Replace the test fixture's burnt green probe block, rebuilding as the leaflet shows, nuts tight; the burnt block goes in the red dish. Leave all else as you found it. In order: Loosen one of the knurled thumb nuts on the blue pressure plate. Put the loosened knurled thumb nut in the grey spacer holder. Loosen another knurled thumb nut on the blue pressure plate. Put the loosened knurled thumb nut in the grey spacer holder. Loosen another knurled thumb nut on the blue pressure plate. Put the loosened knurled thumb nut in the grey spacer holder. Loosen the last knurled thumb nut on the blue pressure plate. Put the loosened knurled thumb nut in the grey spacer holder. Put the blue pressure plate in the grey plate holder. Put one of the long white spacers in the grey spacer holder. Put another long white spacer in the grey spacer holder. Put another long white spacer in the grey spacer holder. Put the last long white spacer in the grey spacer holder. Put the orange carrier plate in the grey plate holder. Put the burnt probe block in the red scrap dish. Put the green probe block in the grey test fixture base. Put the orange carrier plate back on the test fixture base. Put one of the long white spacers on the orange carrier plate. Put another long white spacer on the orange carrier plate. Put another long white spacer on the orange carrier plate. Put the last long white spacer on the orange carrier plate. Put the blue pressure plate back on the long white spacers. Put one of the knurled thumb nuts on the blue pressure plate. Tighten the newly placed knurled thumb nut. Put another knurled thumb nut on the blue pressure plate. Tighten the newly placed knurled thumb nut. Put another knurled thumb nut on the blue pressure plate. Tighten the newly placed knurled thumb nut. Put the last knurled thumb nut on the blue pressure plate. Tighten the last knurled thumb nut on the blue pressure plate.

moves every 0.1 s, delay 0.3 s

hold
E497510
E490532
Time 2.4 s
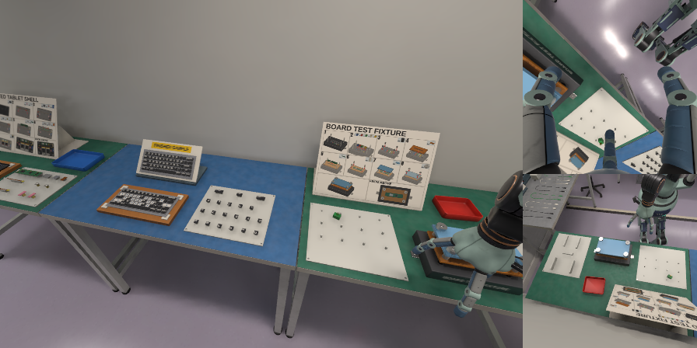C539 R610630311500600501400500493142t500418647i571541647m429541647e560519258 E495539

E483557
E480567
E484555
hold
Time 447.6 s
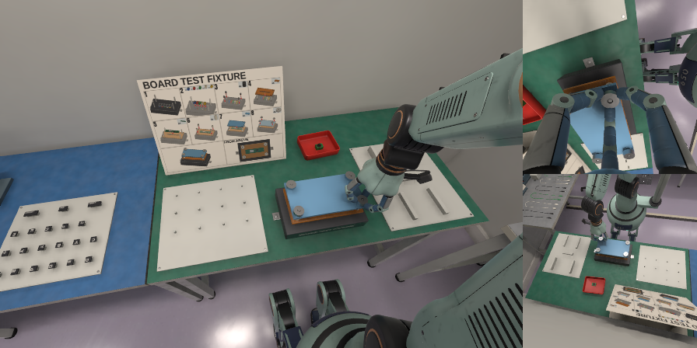C556 R565633316500600500441500419022t500481646i516509646m483510646e548509257 E490556

R500499500500553500500m522488486
R500499500500559499500t500519490i475486484m523487485
R500500500500560499500i475486483
R500500500500559500500
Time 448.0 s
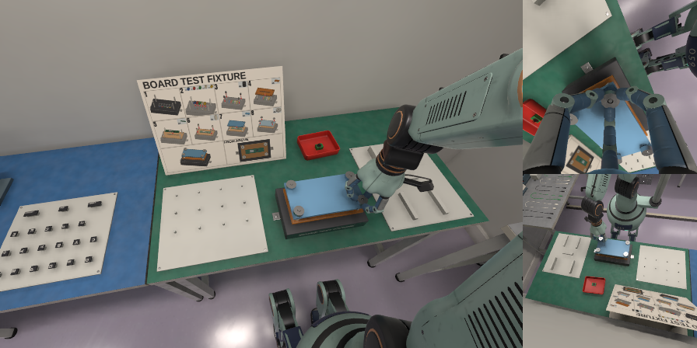C556 R565633316500600500411500454020t500482646i516509646m484509645e548509257 E490556

R500499500500559500500m523488485
R500499500500559500500
R500500500500559499500
R500499500500560499500
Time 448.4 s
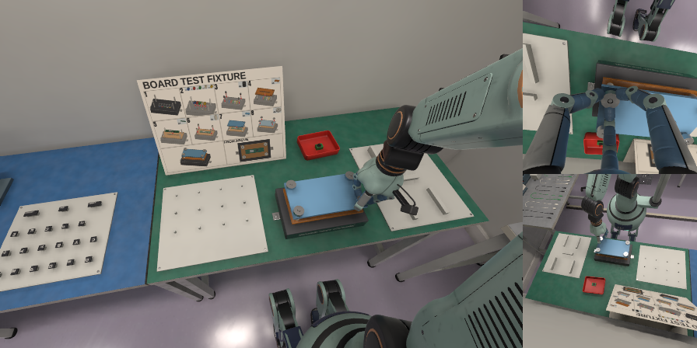C556 R565633316500600500409500542020t500482646i516509646m484509645e548509257 E490556

R500499501500560500500
R500500501500560500500
R500499501500559500500
R500499501500559499500
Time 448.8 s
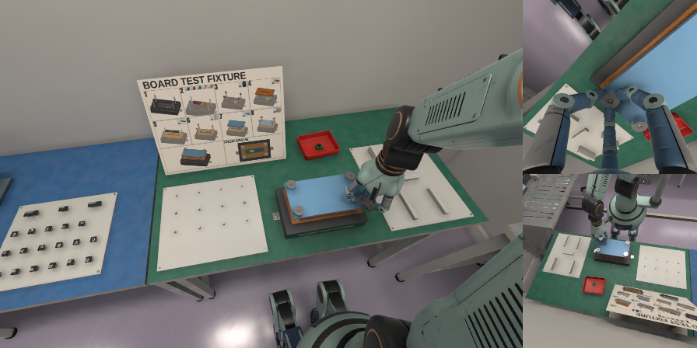C556 R565633316500600500476500597020t500482646i516509646m484508645e548509257 E490556

R500499501500560499500
R500499501500560500500
R500499501500560500500
R500499501500559499500
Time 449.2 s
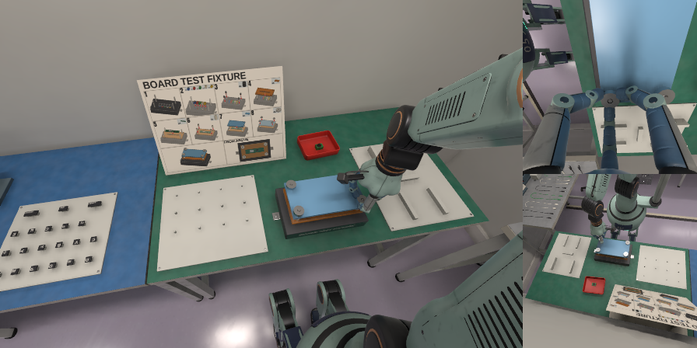C556 R565633316500600499561500580020t500482646i516509646m484508645e548509258 E490556

R500499501500559499500
R501499501500560499500
R501499501500560499500
R501499501500559499500i476486484m524490486
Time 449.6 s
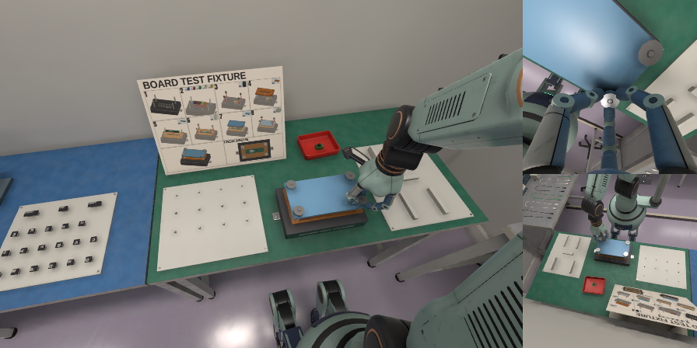C556 R565633316500600499600500503020t500482646i516509646m484508645e548509258 E490556

R501499500500559499500
R501499500500560499500
R501500500500546499500
R501500500500522500500
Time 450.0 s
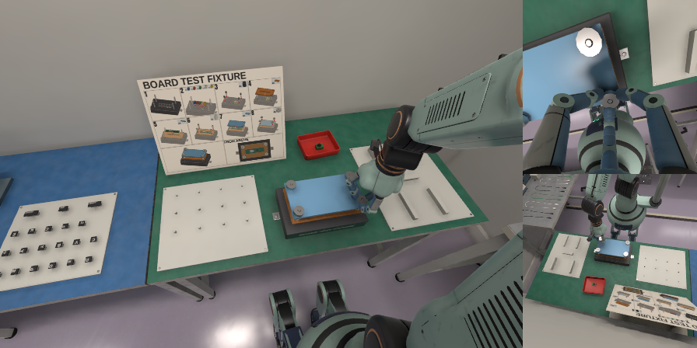C556 R565633316500600500564500423020t500482646i516509646m484509645e548509258 E490556

hold
hold
Rt500515493i481489489m519491490
R501499500500496500500t500505498i493496497m507497497
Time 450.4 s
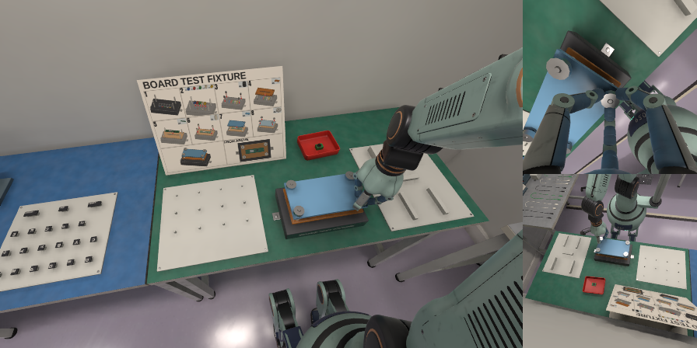C556 R565633316500600500527500404020t500482646i516509646m484509646e548509258 E490556

R501499500500487500500t500499500i501500500m499500500
R500500500500476500500t500497500i503501500m498502500
R500500500500461500500t500495500i505502500m497503500
R500500500500449500500
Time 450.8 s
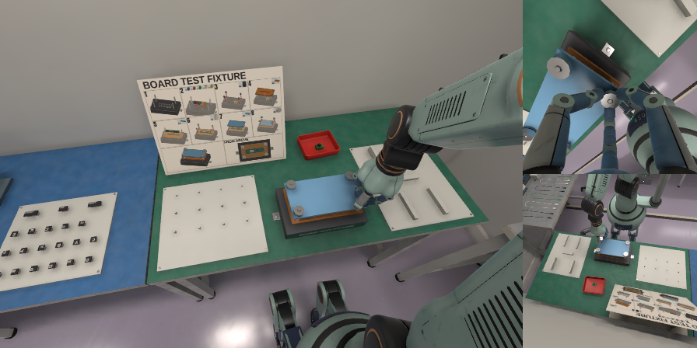C556 R565633316500600500534500406023t500481646i516510646m482509646e548509258 E490556

R500500500500445500500
R500500500500443501500t500498500m499501500
R500500500500443501500i501501500m499501500
R501500500500443501500i501501500m498501500
